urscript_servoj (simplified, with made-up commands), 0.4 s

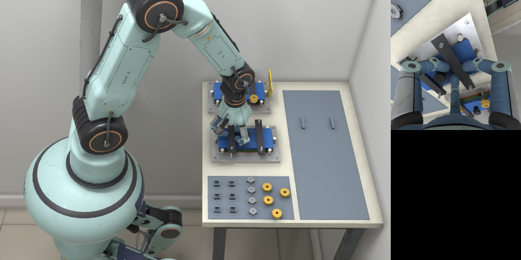R joints -19 9 132 -9 29 -93, 310 113 42, 2 0 -100, -49 87 -1, 24, tips 0 -21 131, 19 11 132, -16 7 131. Torso joints 192. Base. Camera 194 -843 1209, 0 64 -77, 100 -1 -1
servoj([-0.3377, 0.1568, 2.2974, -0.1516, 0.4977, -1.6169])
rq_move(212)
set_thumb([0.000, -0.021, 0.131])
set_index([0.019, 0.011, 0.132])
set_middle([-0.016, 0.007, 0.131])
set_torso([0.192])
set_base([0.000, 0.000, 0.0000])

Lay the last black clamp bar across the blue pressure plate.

servoj([-0.3359, 0.1801, 2.3021, -0.1589, 0.4697, -1.6098])
rq_move(239)
set_thumb([0.000, -0.020, 0.131])
set_index([0.013, 0.007, 0.129])
set_middle([-0.012, 0.007, 0.129])
